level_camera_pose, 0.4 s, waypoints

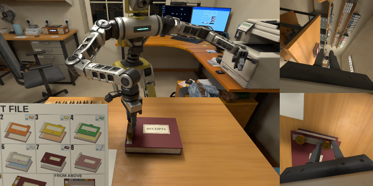R -35 460 482, 0 100 0, -43 0 90, 36. L 574 339 793, -44 11 -89, -9 -99 -8, 19. Base. Camera 1327, 0 55 84, 100 -1 0
R491615370500600500457500590036 L643585448456511411491401492019 B500500500

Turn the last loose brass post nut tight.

R491615370500600500404500527036
